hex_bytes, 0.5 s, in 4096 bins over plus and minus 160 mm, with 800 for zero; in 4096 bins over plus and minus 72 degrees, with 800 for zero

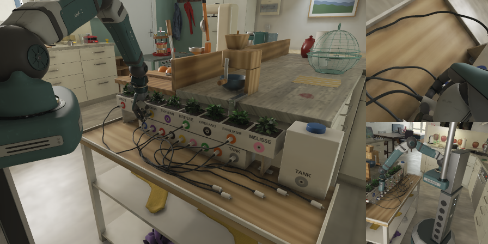R -167 411 1001, 51 82 -28, -63 57 52, 2, tips 19 34 106, 18 57 108, 7 45 62. Base. Camera 504, 0 39 92, 100 1 0

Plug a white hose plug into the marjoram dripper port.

7188038217F27B37C2FFF800800800800800800800800800800800800
